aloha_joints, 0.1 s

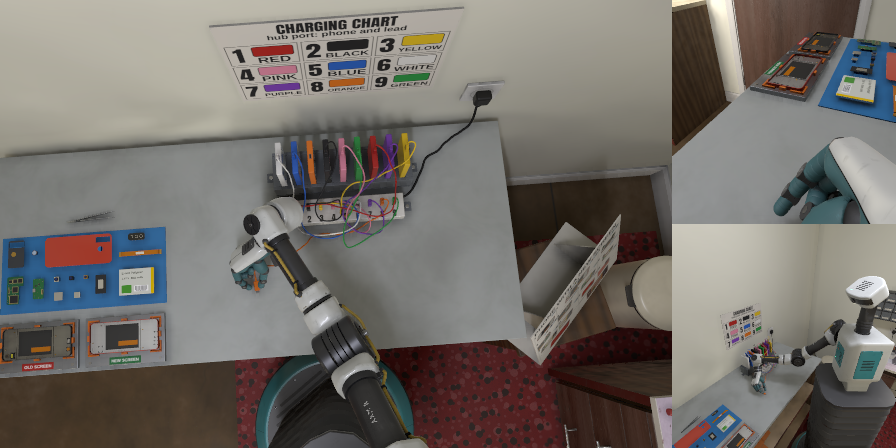R joints 39 9 49 56 -99 -50, 476 -153 855, -51 30 -81, 50 87 0, 6, tips 15 32 124, 15 62 126, 7 44 75, -10 40 66, -22 39 59. Torso joints 430. Base. Camera 295 -275 2091, 14 -10 -99, -64 -77 -1
[0.678, 0.154, 0.859, 0.973, -1.734, -0.871, 0.06, 0.015, 0.032, 0.124, 0.015, 0.062, 0.126, 0.007, 0.044, 0.075, -0.010, 0.040, 0.066, -0.022, 0.039, 0.059, 0.430, 0.000, 0.000, 0.000]

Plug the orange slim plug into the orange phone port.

[0.686, 0.154, 0.844, 0.970, -1.730, -0.877, 0.06, 0.015, 0.032, 0.124, 0.015, 0.062, 0.125, 0.006, 0.044, 0.075, -0.010, 0.040, 0.067, -0.021, 0.039, 0.059, 0.430, 0.000, 0.000, 0.000]
